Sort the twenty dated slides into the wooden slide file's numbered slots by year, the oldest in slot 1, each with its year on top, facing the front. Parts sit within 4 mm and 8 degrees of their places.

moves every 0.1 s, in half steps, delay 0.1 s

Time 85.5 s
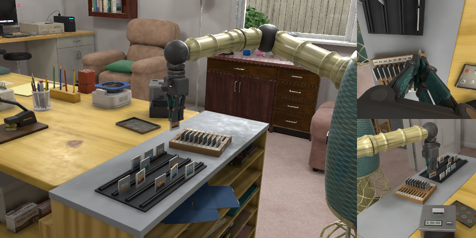C519 R502612566503600499428503569002e595547637

R511522558499444501500
R506516531500470500500
R503508508501488499500
hold
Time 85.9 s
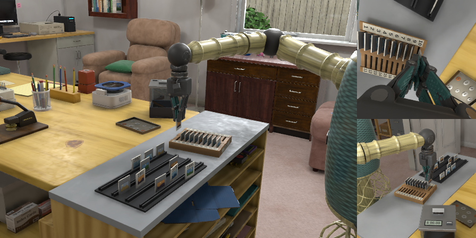C519 R504616577503600498409504541002e603551643

hold
R500502500
R499512499500500503500
R499526499
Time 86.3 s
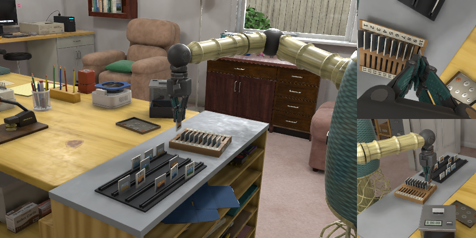C519 R504617577503600499409503541002e603552643

R501538499
R501540499
R501536499
R501528499
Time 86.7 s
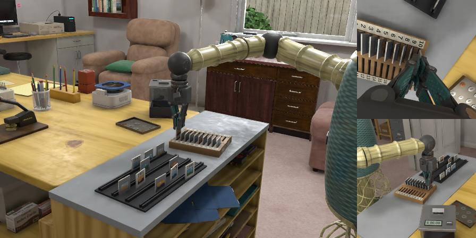C519 R504624577502600499409503540002e602555644

R501524499e500516503
R500518497e500516503
R499508499
R500500500
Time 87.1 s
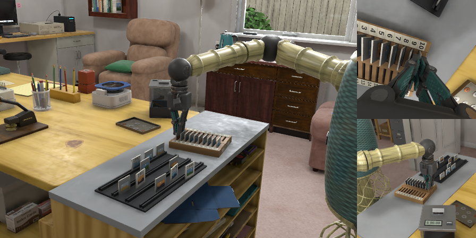C519 R504629577502600499409503540002e602558644

hold
hold
hold
R499500499500500500510
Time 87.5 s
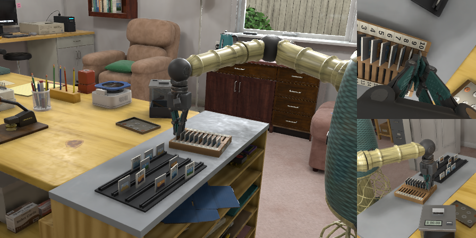C519 R504629577502600499409503540002e602558644

R499500499500500500504
R500498500
R501490499
R501476499
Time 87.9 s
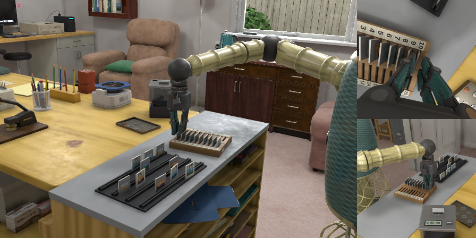C519 R504629577502600499409503540016e602558644

R500456497
R500444492
R499454469500502500500
R497472442
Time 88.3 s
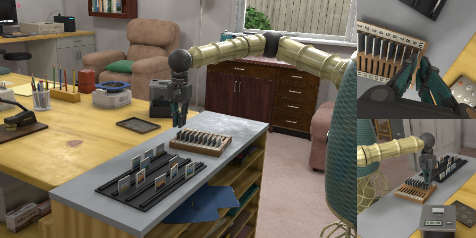C519 R504619575502600499409502541010e602554644

R496488408e455488466
R496496383501502501500e438494452
R495500369
R495500363501502501500
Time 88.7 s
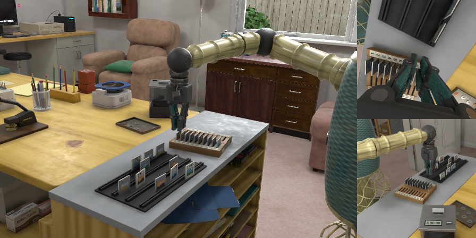C519 R503617550502600499409502542010e589550633

R495500363
R497502361499504501500e427494423
R495506366499504501500e430500420
R497512373e434502418
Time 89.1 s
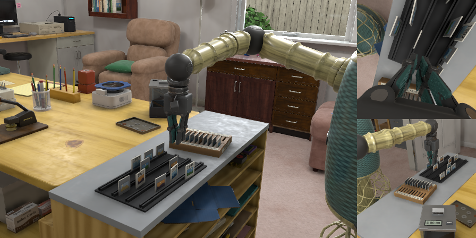C519 R502617524501600500410501544010e577548621

R496524394499502501500e446508429
R497530419e458514443
R499526458e477512469
R501516484e491508489
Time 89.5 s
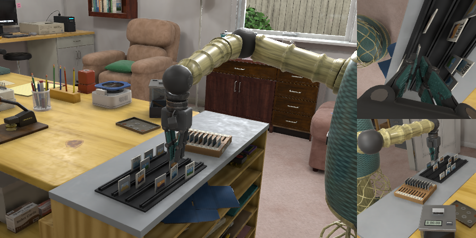C519 R501622503501600500411501545010e565549605

R500506497e497506497
R500502500500500500500e499504499
hold
R500498500
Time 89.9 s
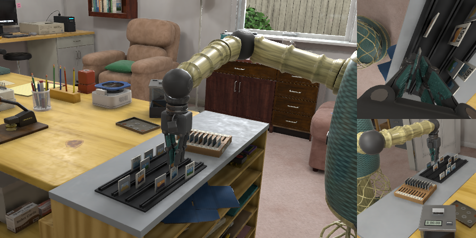C519 R501624502501600500411501545010e563550603

R500498500
hold
R499506499
R499516499501500501500
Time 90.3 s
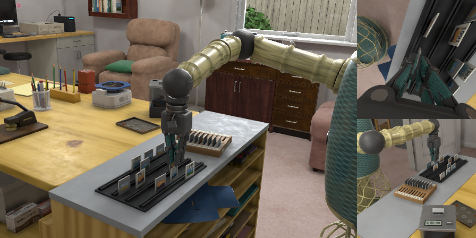C519 R500624502500600500411500545010e563550603

R499524499
R499526499
R500518500
hold
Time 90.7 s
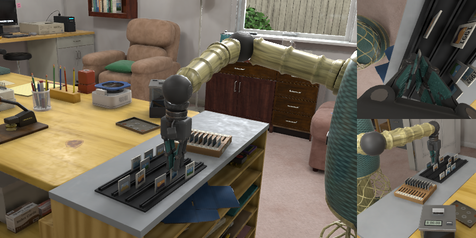C519 R500629502500600500411500545010e562552603

hold
R500500500499500501490
hold
hold
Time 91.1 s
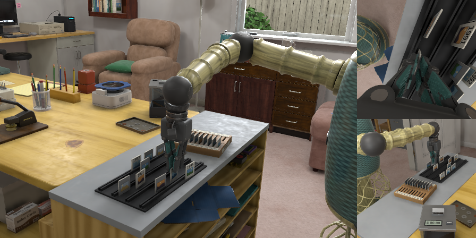C519 R500629502499600500411499545004e563552603

hold
hold
R501494499
R501486499
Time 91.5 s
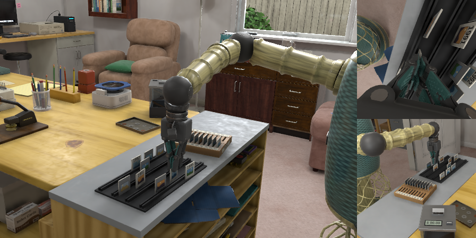C519 R500629502499600500411499545002e563553603

R500464500
R500440500
R502428504
R509434511e514472511
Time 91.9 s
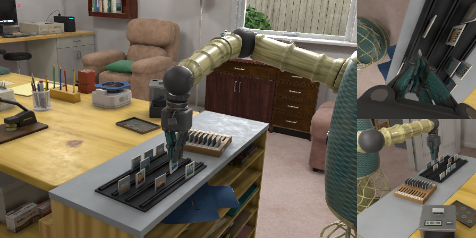C519 R500619502499600500411499545002e564548603

R524454539501498499500
R546480574
R562494597499498499500
R571498611e586506604
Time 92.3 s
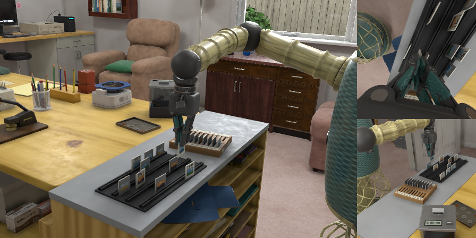C519 R507612513499600500410499544002e570543611

R574500617e593512602
R574500617501498499500
R574500617
R574500617500498497500e614514586
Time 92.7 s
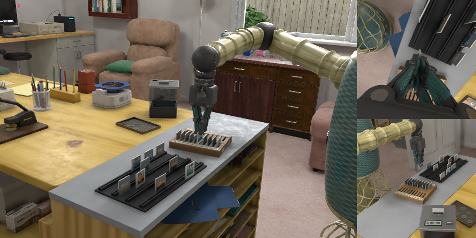C519 R523611538499600499410499543002e591545633

R574502617500498497500e619518580
R574504617e623520573
R569510610501498499500e622522563
R565520603e617526554
